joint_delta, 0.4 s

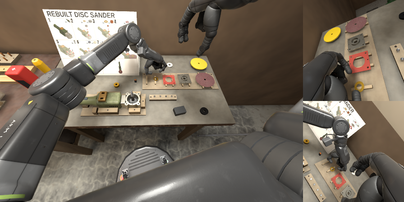R joints 136 66 -83 130 100 -92 57, 356 -223 314, 0 0 -100, 99 17 0, 56, tips 15 11 125, 24 83 126, 6 82 125, -10 40 66, -21 39 60. L joints 85 -7 -74 50 98 -70 -34, 503 -182 68, -18 0 -98, -2 100 1, 23, tips 16 -21 106, 16 -73 107, 6 -44 74, -10 -40 66, -22 -39 59. Torso joints 218. Base. Head -17 53. Camera 118 -25 488, 47 -18 -86, -30 -95 3

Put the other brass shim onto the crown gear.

R499499499500499501501500t500499500i500500500r500499499l500500500 L505472456440553523440501t500500500i500500500m500500500r500500500l500500500 B500500500
